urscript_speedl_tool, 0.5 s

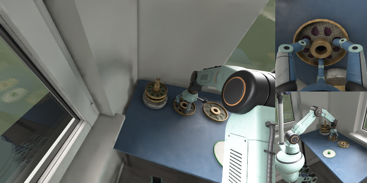R 329 638 437, -1 100 0, -92 -1 -38, 74, tips 0 -44 147, 39 23 146, -39 23 146. Base. Camera 1437, 0 75 66, 100 0 0

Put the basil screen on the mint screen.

speedl(in_tool([0.000, 0.000, 0.000, 0.00, 0.00, 0.00]), a=5)
rq_move(144)
set_thumb([0.000, 0.015, -0.002])
set_index([-0.010, -0.007, 0.000])
set_middle([0.011, -0.006, 0.000])
set_base([0.000, 0.000, 0.000])
